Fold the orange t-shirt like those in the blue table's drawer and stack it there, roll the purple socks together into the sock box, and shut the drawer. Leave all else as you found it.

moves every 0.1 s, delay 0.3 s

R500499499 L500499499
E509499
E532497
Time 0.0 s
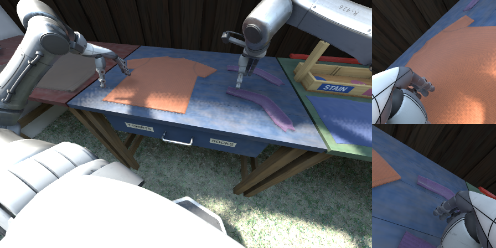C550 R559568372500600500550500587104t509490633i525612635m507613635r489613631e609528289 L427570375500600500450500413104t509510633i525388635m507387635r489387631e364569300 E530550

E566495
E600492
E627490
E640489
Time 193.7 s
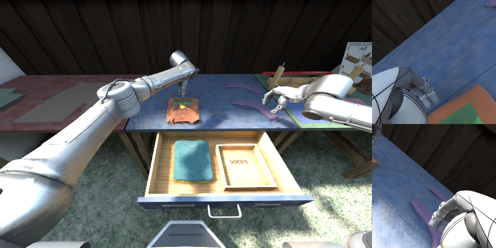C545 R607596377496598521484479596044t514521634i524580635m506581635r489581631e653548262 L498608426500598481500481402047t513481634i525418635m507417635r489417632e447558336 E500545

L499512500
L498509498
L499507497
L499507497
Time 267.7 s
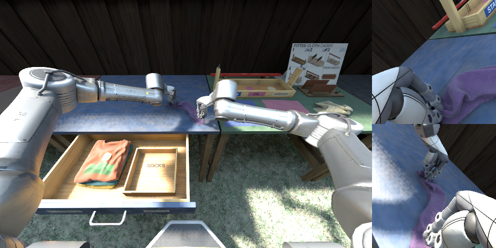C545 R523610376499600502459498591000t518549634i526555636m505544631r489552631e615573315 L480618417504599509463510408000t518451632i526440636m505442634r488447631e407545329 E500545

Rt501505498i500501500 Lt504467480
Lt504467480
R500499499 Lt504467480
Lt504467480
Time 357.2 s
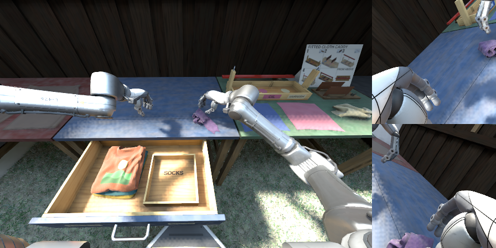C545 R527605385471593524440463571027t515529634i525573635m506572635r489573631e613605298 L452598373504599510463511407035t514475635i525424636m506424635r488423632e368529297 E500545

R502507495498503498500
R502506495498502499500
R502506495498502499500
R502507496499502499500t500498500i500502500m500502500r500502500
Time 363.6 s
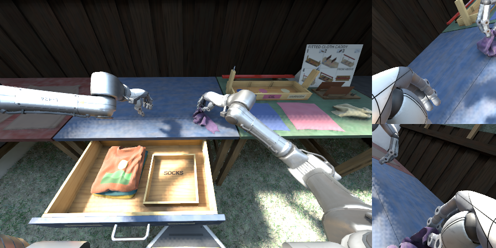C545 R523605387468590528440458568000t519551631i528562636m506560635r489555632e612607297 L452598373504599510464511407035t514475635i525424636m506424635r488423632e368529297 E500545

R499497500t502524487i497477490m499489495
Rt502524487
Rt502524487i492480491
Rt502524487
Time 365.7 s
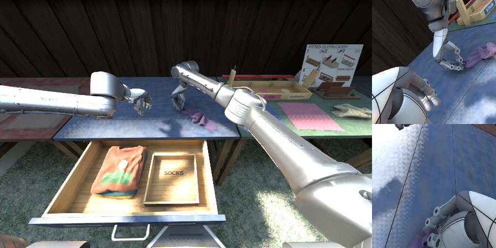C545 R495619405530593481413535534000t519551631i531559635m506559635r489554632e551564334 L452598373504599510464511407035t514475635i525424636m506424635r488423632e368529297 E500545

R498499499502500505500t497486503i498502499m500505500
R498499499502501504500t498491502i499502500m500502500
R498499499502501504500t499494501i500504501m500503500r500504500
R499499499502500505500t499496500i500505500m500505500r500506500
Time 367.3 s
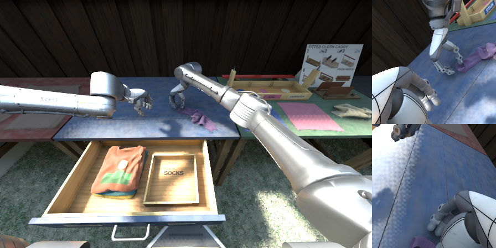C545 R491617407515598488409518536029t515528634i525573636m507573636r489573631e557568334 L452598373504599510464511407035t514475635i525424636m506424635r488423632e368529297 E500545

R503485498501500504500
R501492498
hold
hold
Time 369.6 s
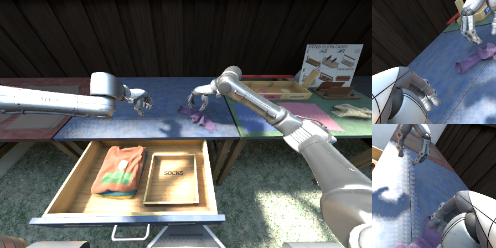C545 R518604385485599504414485549039t514523634i525578635m507578635r489579632e608585315 L452598373504599510463511408035t514475635i525424636m506424635r488423632e368529297 E500545

R506520495504502509500t500501500i500499500m500499500
R505520496504502508500t500499500i500499500m500499500r500498500
R502516497t499499500
R500511498501500500500t500506499i500496499m500498500
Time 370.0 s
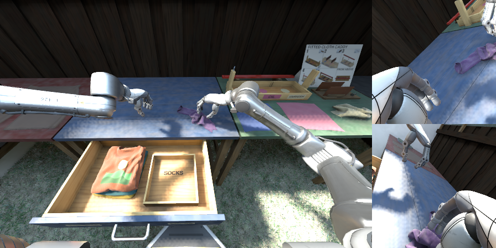C545 R526608377472595512419470551033t515527634i525576635m507577635r489577632e620595300 L452598373504599510463511408035t514475635i525424636m506424635r488423632e367529297 E500545

R499509500499500498500t500499500i500499500m500500501
R499509500498500497500t500505500i500497500m500498500r500496500
R498506500497500496500t499497501i500501501m500499500r500498500
R497503501497500495500t500502501i500498501m500495500r500496500
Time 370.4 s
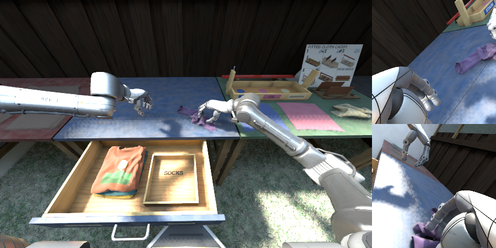C545 R527615376466593516422463551031t515528633i525574635m507576635r489576632e621601294 L452598373504599510463511408035t514475635i525424636m506424635r488423632e367529297 E500545

R497501501497500494500t500509498i499494499m500496499r500495500
R497502501497499494500t500501500i500498500m500499500r500498500
R497501501t500502500i500497500m500498500r500496500
R497500501500500500500t500500501i501497500m500496500r500494500
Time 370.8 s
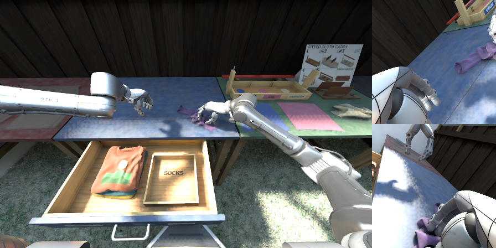C545 R527618377471595512421469552028t515529634i525573636m507574635r489573632e620600296 L452598373504599510464511407035t514475635i525424636m506424635r488423632e368529297 E500545

R497500500i500495500m500495500
R498500500501500502500t501503500i500495500m500495500
R498500501502500502500t501504500m500495500
R498500501502500503500t500505499i500497499m500499500r500498500
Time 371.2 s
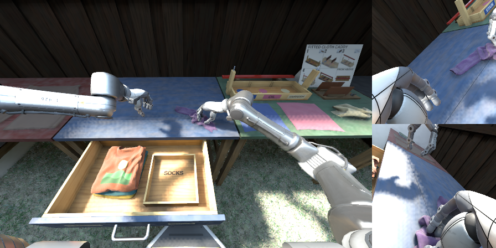C545 R526619377476597509419475553020t516533634i525568636m507570635r489567632e618599299 L452598373504599510463511407035t514475635i525424636m506424635r488423632e368529297 E500545

R498500500502500504500t502518494i499490496m500495498r500496500
R499500499503501505500t503529487i497483493m500492496r500495500
R500499499503501505500t503529486i497483493m499491496
R499499500503500505500t502525487
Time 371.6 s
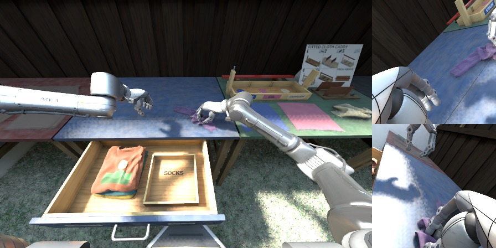C545 R524619378473596511420471552010t516537634i525563635m507564635r489563632e617600299 L452598373504599510463511408035t514475635i525424636m506424635r488423632e368529297 E500545

R499500500503500505500t502525488
R499501500503501505500t502525488i498482493m500494498r500499500
Rt502525488
R500499499501500501500t502525488i498481492m500493498r500498500
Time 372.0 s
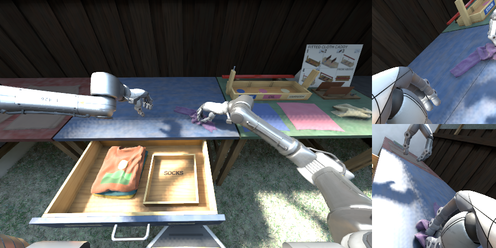C545 R524619378467593515422464551000t518546631i523560634m506560633r489558632e618603296 L452598373504599510463511408035t514475635i525424636m506424635r488423632e368529297 E500545

Rt503526487i498480491m500493497
Rt503526487m500492497r500498500
Rt503526487
Rt503526487i500479491
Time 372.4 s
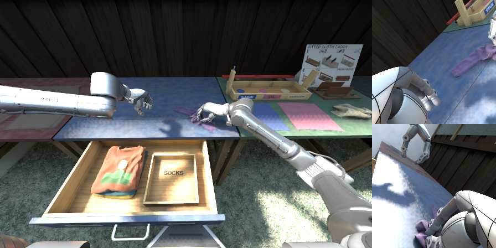C545 R523619379463591518424459551000t518546632i523561635m506559634r489557632e618605294 L452598373504599510463511407035t514475635i525424636m506424635r488423632e368529297 E500545

Rt503526487
Rt503527487
Rt503527487r500499500
Rt503527487m500492496
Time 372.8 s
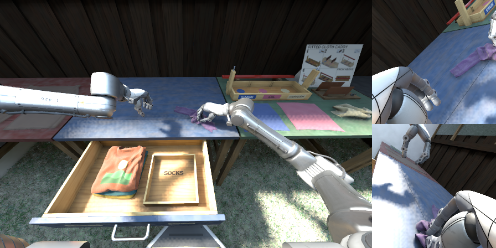C545 R523619379463591518424459551000t518546632i523561635m506559634r489556632e618605294 L452598373504599510463511407035t514475635i525424636m506424635r488423632e368529297 E500545

Rt503527486i496479491m500491496
R499500499t503527486
Rt503527486r500499500
Rt503527486i500477490
Rt503527486
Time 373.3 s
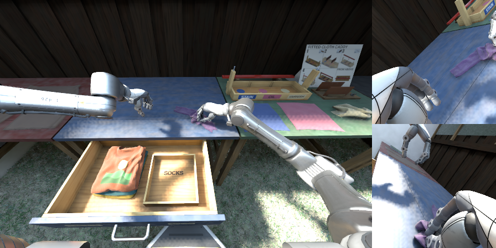C545 R523619379463591518424459551000t518547632i522561636m507559634r489555632e618605294 L452598373504599510463511408035t514475635i525424636m506424635r488423632e368529297 E500545

Rt503527486
Rt503527486
Rt503527486m499490496
Rt503527486
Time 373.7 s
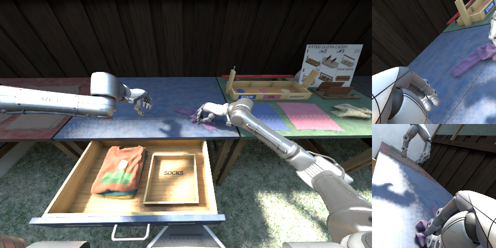C545 R523620379463591518424459551000t518547632i526559636m507559635r489554632e617605294 L452598373504599510463511407035t514475635i525424636m506424635r488423632e368529297 E500545

R500497499t503527486
R500493499t503527486r500499500
R500491500501500501500t503527486
R500490500t503527486
R500488500t503527486
R499483500t503527486
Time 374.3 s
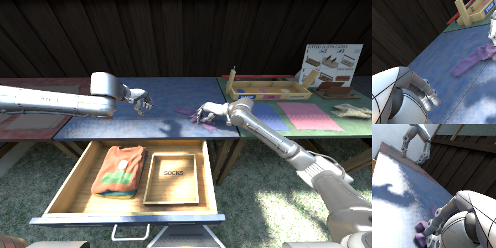C545 R523619379463591518424459551000t518548632i526559636m506559635r489554632e617605294 L452598373504599510463511407035t514475635i525424636m506424635r488423632e368529297 E500545

R498480501t503527486
R498478502t503527486
R498476503t503527486
R497474504t503527486
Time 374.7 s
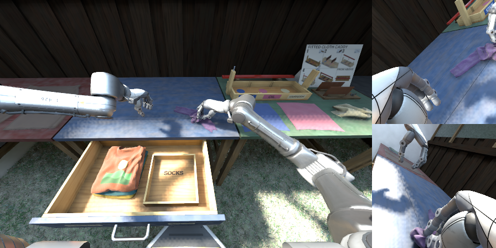C545 R522614379462591519425458550000t518548632i526559636m506559635r489553632e618603296 L452598373504599510463511407035t514475635i525424636m506424635r488423632e368529297 E500545

R496472505t503527486
R495472505t503527486
R496478503t503527486
R498488501t503527486
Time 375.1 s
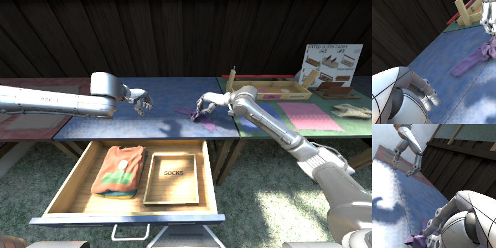C545 R521604381462591519425458550000t518548632i526559636m506559635r489553632e617598300 L452598373504599510463511407035t514475635i525424636m506424635r488423632e368529297 E500545

Rt503527486
Rt503527486
Rt503527486
Rt503527486
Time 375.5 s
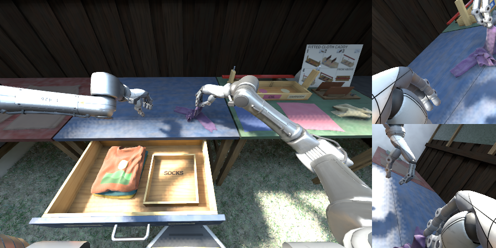C545 R520596382462591519425458550000t518548632i526559636m506559635r489553632e616594304 L452598373504599510463511407035t514475635i525424636m506424635r488423632e368529297 E500545

Rt503527486
Rt503527486
R498490501t503527486
R495476505500499500500t503527486
R493466507t503527486
R492462507500499500500t503527486
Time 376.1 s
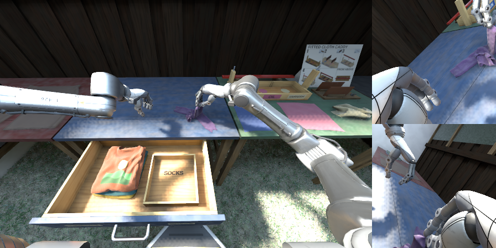C545 R520596383462591519425458550000t518548632i526559636m506559635r489553632e616594304 L452598373504599510463511407035t514475635i525424636m506424635r488423632e368529297 E500545

R491464507500499500500t503527486
R491466507t503527486
R491468507501499500500t503527486
R491468507t503527486
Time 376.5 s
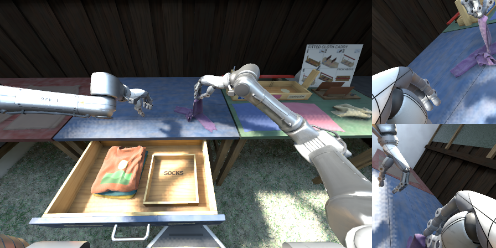C545 R517584385462591518424458550000t518548632i526559636m506559635r489553632e614587310 L452598373504599510464511407035t514475635i525424636m506424635r488423632e368529297 E500545

R490469507t503527486
R490469507500499501500t503527486
R490470507t503527486
R491472507t503527486
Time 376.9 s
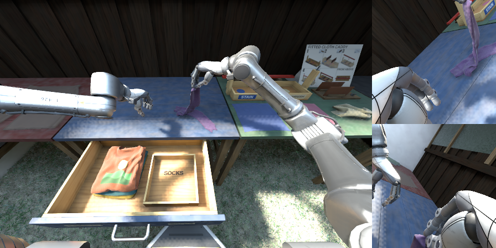C545 R513571389462591518423458548000t518548632i526559636m506559635r489553632e610578317 L452598373504599510464511407035t514475635i525424636m506424635r488423632e368529297 E500545

R491474506t503527486
R490474506501499500500t503527486
R490475507t503527486
R491475507t503527486
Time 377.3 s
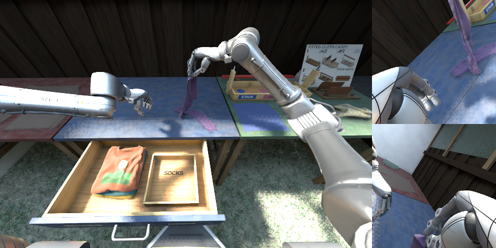C545 R509559392461590517423458548000t518548632i526559636m506559635r489553632e604570322 L452598373504599510464511407035t514475635i525424636m506424635r488423632e368529297 E500545

R493478505500499500500t503527486
R495483503t503527486
R497488501500499500500t503527486
R498490501t503527486
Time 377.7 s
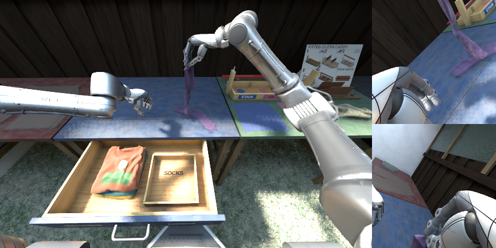C545 R505549395461590517422458547000t518548632i526559636m506559635r489553632e599562327 L452598373504599510464511407035t514475635i525424636m506424635r488423632e368529297 E500545

R499492500t503527486
Rt503527486
R501498499t503527486
Rt503527486
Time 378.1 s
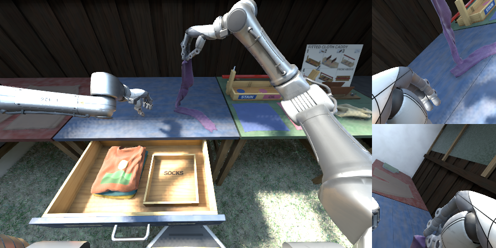C545 R503544397461591516422458546000t518548632i526559636m506559635r489553632e596558329 L452598373504599510463511407035t514475635i525424636m506424635r488423632e368529297 E500545

R501499499500499500500t503527486
Rt503527486
Rt503527486
Rt503527486
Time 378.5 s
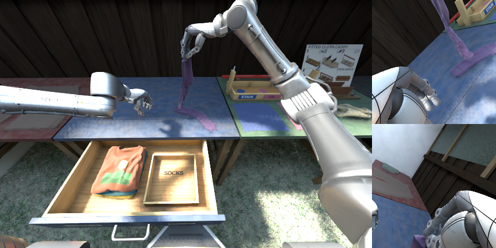C545 R503542397461591516422458546000t518548632i527559636m506559635r489553632e595557329 L452598373504599510463511408035t514475635i525424636m506424635r488423632e368529297 E500545

Rt503527486
Rt503527486
Rt503527486
Rt503527486
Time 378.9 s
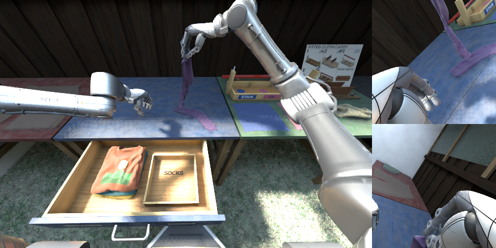C545 R503543397461591516421458545000t518548632i527559636m506559635r489553632e595557329 L452598373504599510464511407035t514475635i525424636m506424635r488423632e368529297 E500545

Rt503527486
Rt503527486
Rt503527486
Rt503527486
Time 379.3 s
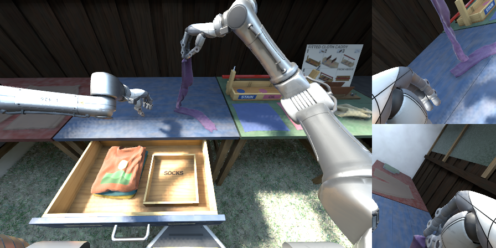C545 R503543397461591516421458545000t518548632i527559636m506559635r489553632e595557329 L452598373504599510464511407035t514475635i525424636m506424635r488423632e368529297 E500545

Rt503527486
Rt503527486
Rt503527486
Rt503527486
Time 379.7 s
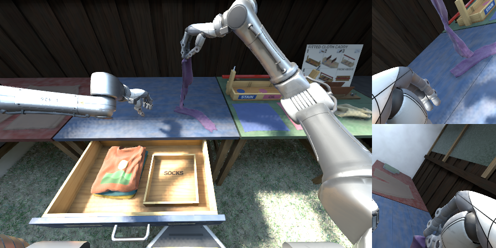C545 R503543397461591516421458545000t518548632i527559636m506559635r489553632e595557329 L452598373504599510464511407035t514475635i525424636m506424635r488423632e368529297 E500545

Rt503527486
Rt503527486
Rt503527486
Rt503527486
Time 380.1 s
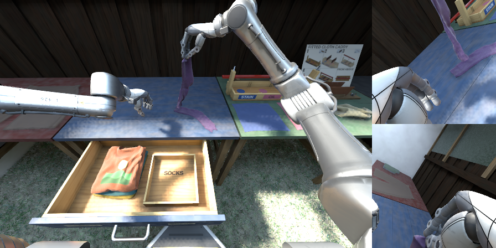C545 R503543397461591516421458545000t518548632i527559636m506559635r489553632e595557329 L452598373504599510463511407035t514475635i525424636m506424635r488423632e368529297 E500545

Rt503527486
Rt503527486
Rt503527486
Rt503527486
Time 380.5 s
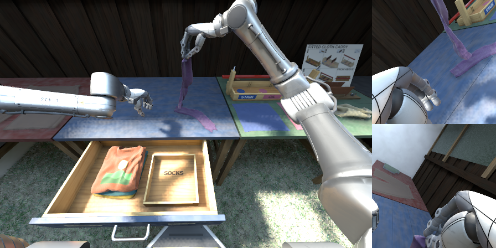C545 R503543397461591516421458545000t518548632i527559636m506559635r489553632e595557329 L452598373504599510463511407035t514475635i525424636m506424635r488423632e368529297 E500545

Rt503527486
Rt503527486
Rt503527486
Rt503527486
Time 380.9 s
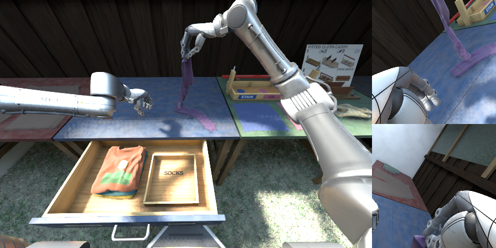C545 R503543397461591516421458545000t518548632i527559636m506559635r489553632e595557329 L452598373504599510463511407035t514475635i525424636m506424635r488423632e368529297 E500545

R496500503500499500500t503527486
R486503512500496500500t503527486
R477505519500494500500t503527486
R473505522501493500500t503527486
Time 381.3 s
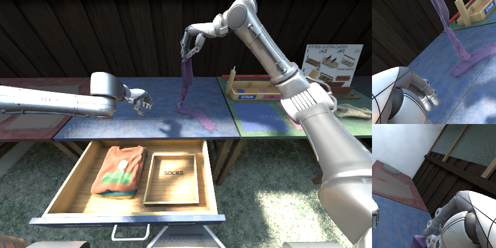C545 R503543397461591516421458545000t518548632i527559636m506559635r489553632e595557329 L452598373504599510463511408035t514475635i525424636m506424635r488423632e368529297 E500545

R476506521501493500500t503527486
R482510517501494500500t503527486
R487513514501496500500t503527486
R489514513501496500500t503527486
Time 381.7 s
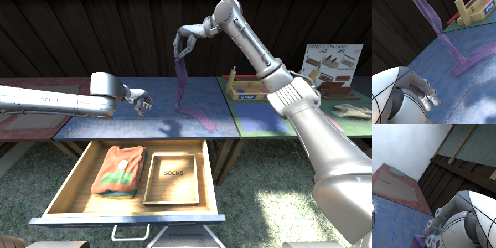C545 R495545404460591512418458539000t518548632i527559636m506559635r489553632e585555332 L452598373504599510464510407035t514475635i525424636m506424635r488423632e368529297 E500545

R492513511500497501500t503527486
R499513504500498501500t503527486
R507513500t503527486
R511512497t503527486
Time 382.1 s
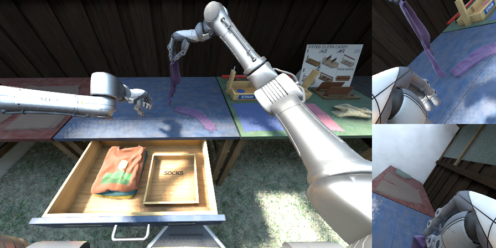C545 R488550411459591509415458532000t518548632i527559636m506559635r489553632e574553335 L452598373504599510464511407035t514475635i525424636m506424635r488423632e368529297 E500545

R513513496501501500500t503527486
R518516494500502500500t503527486
R522517493500502500500t503527486
R524518492500502500500t503527486
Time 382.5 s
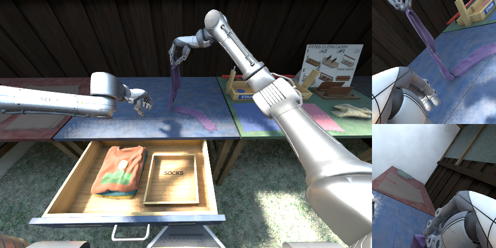C545 R489556412458590509415457531000t518548632i527559636m506559635r489553632e574556334 L452598373504599510463511408035t514475635i525424636m506424635r488423632e368529297 E500545

R524519491500503500500t503527486
R524521489499506500500t503527486m500490495
R524522488499509500500t503527486
R524522488500510500500t503527486
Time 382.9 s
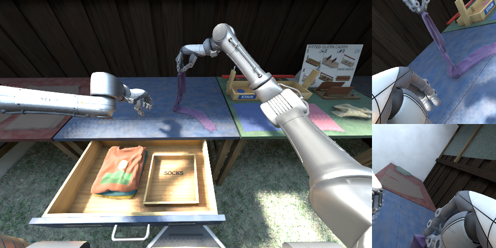C545 R498564410459590511416457533000t518548632i527559636m506559635r489553632e583564332 L452598373504599510463511408035t514475635i525424636m506424635r488423632e368529297 E500545

R523522487500510500500t503527486
R522523486500512500500t503527486
R520523485500513500500t503527486
R519523484500514500500t503527486
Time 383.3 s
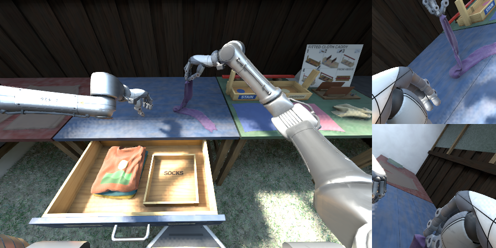C545 R506572406460590515420458543000t518548632i527559636m507559635r489553632e594574326 L452598373504599510463511408035t514475635i525424636m506424635r488423632e368529297 E500545

R515519486500511500500t503527486
R509510492500506500500t503527486
Rt503527486
Rt503527486
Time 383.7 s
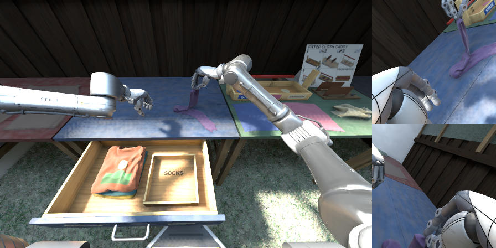C545 R516583400464590523431458558000t518548632i527559636m507559635r489553632e605585317 L452598373504599510463511408035t514475635i525424636m506424635r488423632e368529297 E500545

Rt503527486
Rt503527486
Rt503527486
Rt503527486
